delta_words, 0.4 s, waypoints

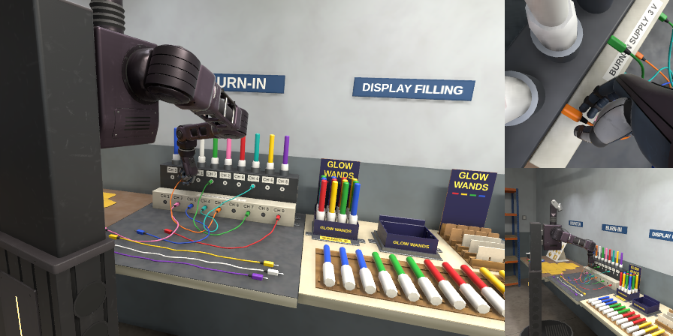R -268 289 1095, -60 73 33, 73 67 -16, 18, tips 12 25 104, 20 55 105, 5 55 105, -8 34 52, -18 33 48. Base. Camera 421, 1 20 98, 100 -5 0

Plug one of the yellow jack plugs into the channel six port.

R right 10 up 19 near 43 tipaway 0 open 2t500498500i500501499m500501500r500499504l501500502 B500500500
